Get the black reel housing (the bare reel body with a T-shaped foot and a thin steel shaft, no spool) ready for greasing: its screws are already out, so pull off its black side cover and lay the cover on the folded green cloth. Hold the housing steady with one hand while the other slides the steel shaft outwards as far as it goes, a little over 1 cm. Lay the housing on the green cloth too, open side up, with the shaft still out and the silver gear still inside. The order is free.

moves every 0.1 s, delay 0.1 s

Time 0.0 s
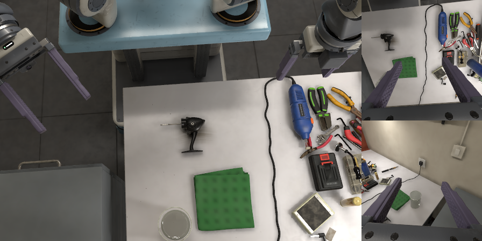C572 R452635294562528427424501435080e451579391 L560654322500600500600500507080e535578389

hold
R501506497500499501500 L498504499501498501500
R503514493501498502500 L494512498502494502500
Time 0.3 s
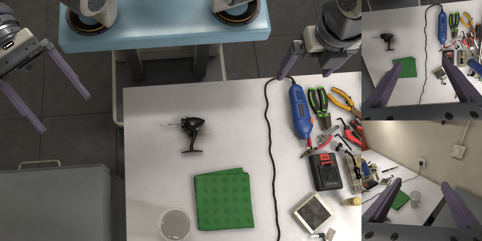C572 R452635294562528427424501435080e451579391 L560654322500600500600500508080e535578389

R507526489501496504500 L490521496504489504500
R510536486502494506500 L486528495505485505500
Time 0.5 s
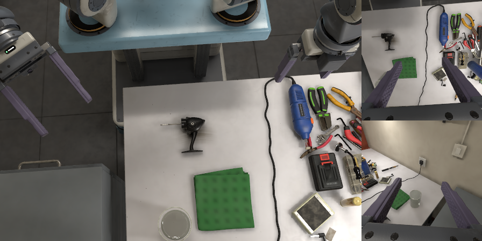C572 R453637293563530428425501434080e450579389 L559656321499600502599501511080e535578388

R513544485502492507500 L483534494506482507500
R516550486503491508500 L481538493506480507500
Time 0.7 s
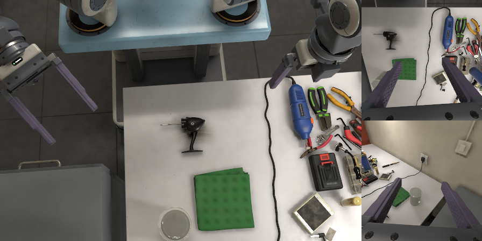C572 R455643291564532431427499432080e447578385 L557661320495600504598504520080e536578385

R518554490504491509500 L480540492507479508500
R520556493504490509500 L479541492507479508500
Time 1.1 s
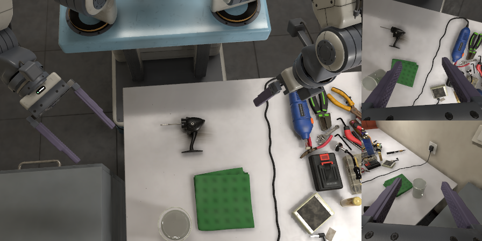C572 R461661287568541439435495424080e439579371 L551674318485598510590510543080e539579376

R523556505505488510500 L479541492507478508500
R523556508505488510500 L479541491507478508500
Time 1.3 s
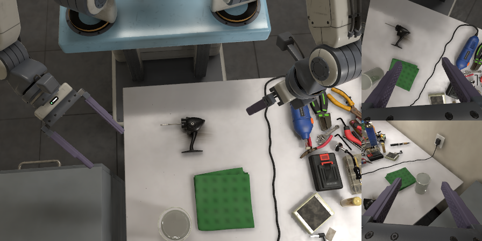C572 R464670287569546445440493420080e436580364 L547681316479597512583511554080e541580370

R523555512505487510500 L479541491507478508500
R523554515505487510500 L480541491507478508500
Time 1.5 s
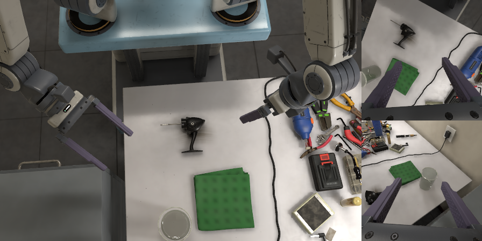C572 R468679289570552451447492416080e435582356 L544687315473596513575512565080e543582364

R522554519505486510500 L480541491507478508500
R521553522505486510500 L480541491507478508500
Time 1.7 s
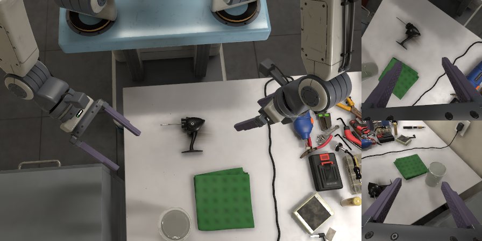C572 R472688291570557458454492412080e435584349 L540694313467594513566513574080e544584358

R520552525505485510500 L479540490507478508500
R519551528505484511476 L479540490507478508476
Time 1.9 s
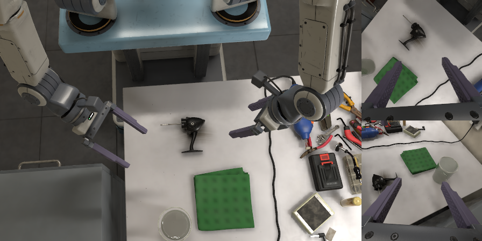C572 R475697295570562465461492408080e435587343 L537701312461591512555512582080e546587352

R517549531505484511500 L480540490507478508500
R515548534505483510500 L480541490507478508500
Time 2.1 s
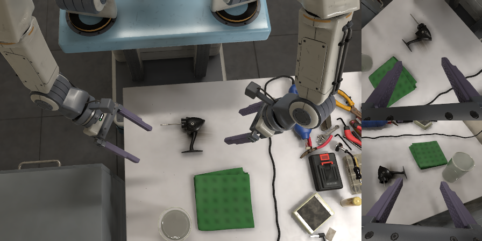C572 R478705299569567473470492405060e436591336 L533708310456589511544511589062e548590346

R513546537505483509500 L480541490507478508500
R512545538505483509500 L480541489507478508500
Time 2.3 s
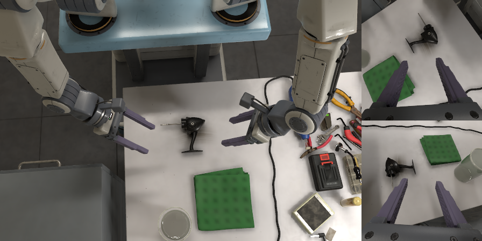C572 R481713305567572482480494402056e438594331 L530714308451586509532509594056e550595340

R510541538505483509500 L481539490506479507500
R507536536504484508500 L483536490506480506500
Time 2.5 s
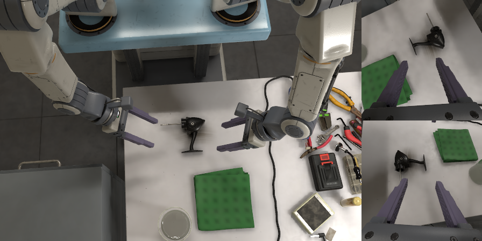C572 R483721311565575490490495401056e441599326 L527721307446584506520506598056e552600334

R505529532504486507500 L485530492505483506500
R503523526503489505500 L488524493504487505500
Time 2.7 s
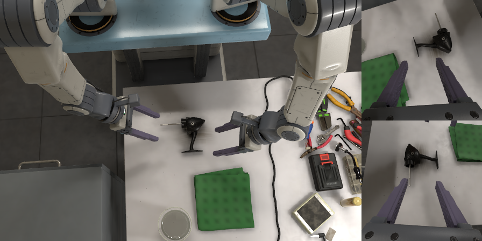C572 R484727317562578497499497400056e444602321 L524727305442582503509503600056e553605329

R502516518502493503500 L492516495502491503500
R500508510501496502500 L496509497
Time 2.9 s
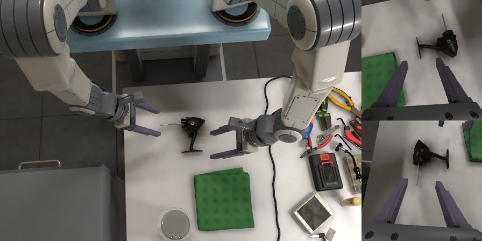C572 R484730321560580503505499400056e446605319 L522731304440580501502500600056e554609325

hold
L500501500500499500500
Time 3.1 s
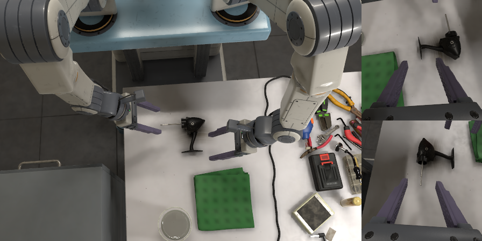C572 R484732323559581504507500400056e447607317 L521732304439580499499500600056e554611324

L500500500
R500500500
R502502500500500500464 L498502500500500500464
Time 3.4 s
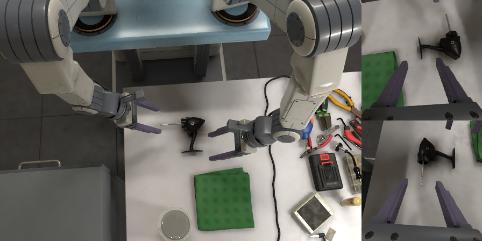C572 R484732323559581504508500400056e447607318 L521732304439580499498500600056e554611324

R508511500 L492510500
R514520501 L485519499
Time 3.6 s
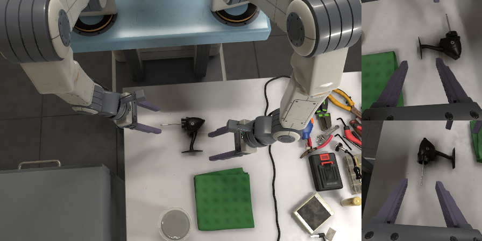C572 R484732323559581504508500400051e447607317 L521733304439580499498500600056e554611323

R518525501 L481525499
R518526501 L480525499
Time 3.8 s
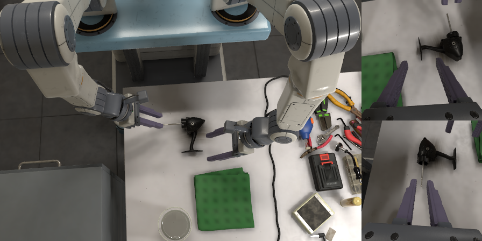C572 R486734323559581505508500400020e449610315 L519735303439580499498500600056e553613322

R515521501 L484521500
R511516501 L488516500
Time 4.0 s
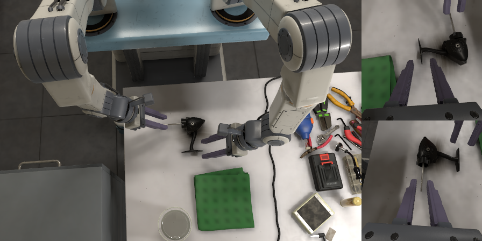C572 R490739323559581505508500400020e453614312 L516739303439580499499500600020e551617319

R507509501
hold
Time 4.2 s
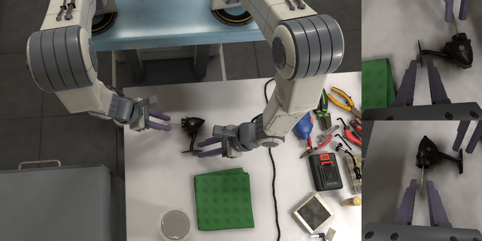C572 R492742323559581505508500400020e456618311 L513742303439580499498500600020e549619317

L499501500
R500500500500500500480 L500500500500500500480
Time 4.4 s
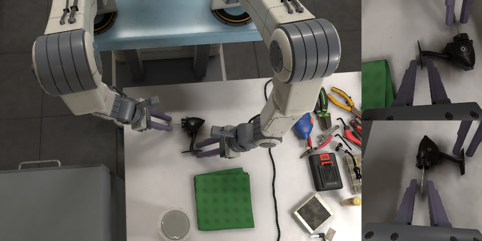C572 R492743323559581505508500400020e457619310 L513743303439580499498500600020e549620316

hold
hold
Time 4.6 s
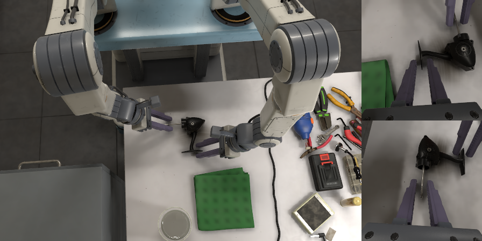C572 R493743323559581504508500400008e457619310 L513744303439580499498500600008e549620316

hold
hold
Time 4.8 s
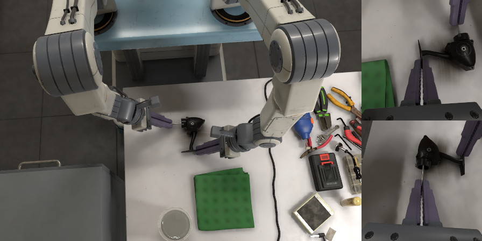C572 R492743323559581504508500400003e457619310 L513744303439580499498500600003e549620316

hold
R497500500
R494500499
R491500499
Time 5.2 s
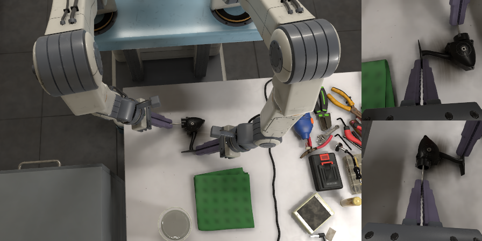C572 R492743323559581504508500400003e457619310 L513743303439580499498500600003e549620316

R490500499
R491500499
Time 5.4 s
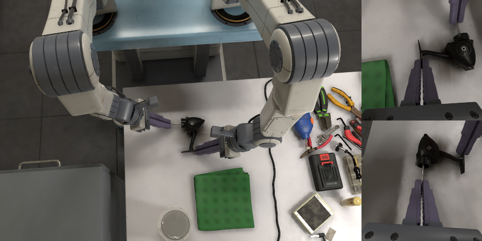C572 R491743323559581505508500400003e455619310 L513743303439580499498500600003e549620316

R493500500500501500521
hold
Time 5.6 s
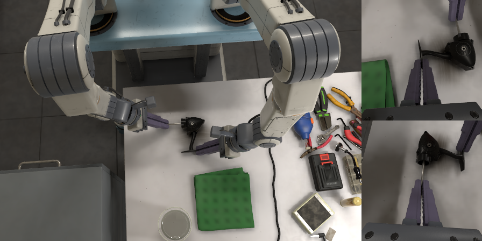C572 R489743323559581505508500400003e453619309 L513743303440580499498500600003e549620316

L500500501
R499500500500500500500
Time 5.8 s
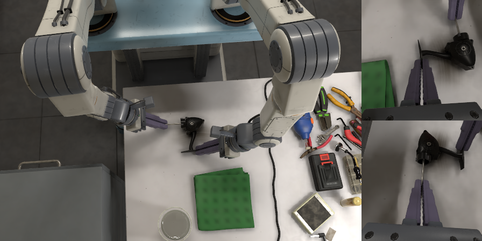C572 R489743323559581504508500400003e452619309 L513743303439579499498500600003e549620316

hold
R500499500 L500500500
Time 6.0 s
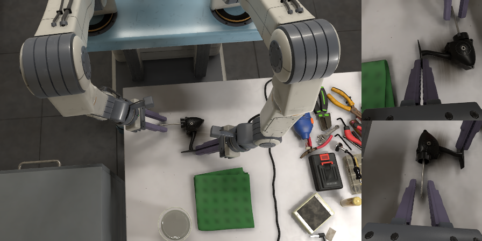C572 R488743323559581504507500400024e452619309 L513743303439580499498500600003e549620316

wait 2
R500500500
R501499500500500500534
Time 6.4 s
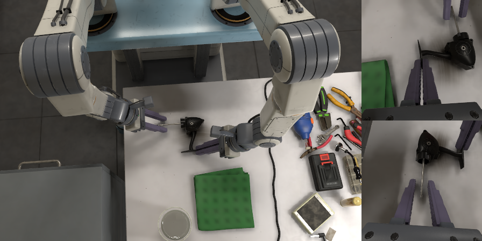C572 R488743323559581504507500400024e452619309 L513743303439580499498500600003e549620316

R506495500
R512491500
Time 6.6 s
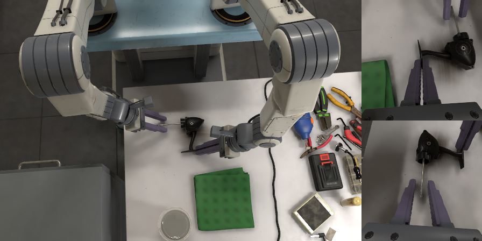C572 R488743323559581504507500400032e452619309 L513743303439580499499500600003e549620316

R523487500500499499500
R531486500
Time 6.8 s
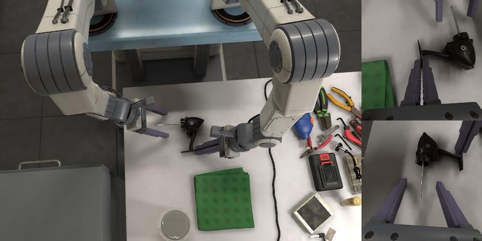C572 R490742323559581504508500400058e454617310 L513744303439580499499500600003e549620316

R537489499
R538493499500500499500
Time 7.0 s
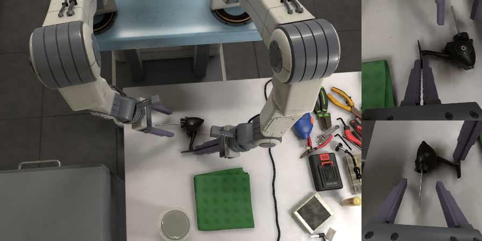C572 R495739323559580505508500400058e458615313 L513744303439580499498500600003e549620316

R535498499
R529501500
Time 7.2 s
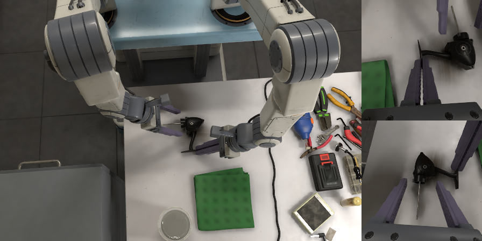C572 R501738323560580505508500400058e464614315 L513744303439580499498500600003e549620316

R521503500
R514504500
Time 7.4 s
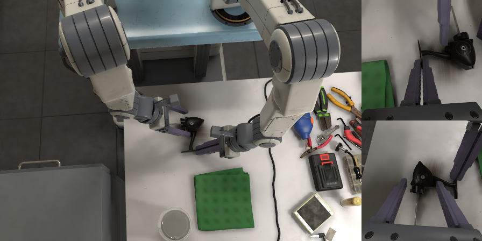C572 R506738323560580505508500400058e469614317 L513744303439580499498500600003e549620316

R508503500
hold
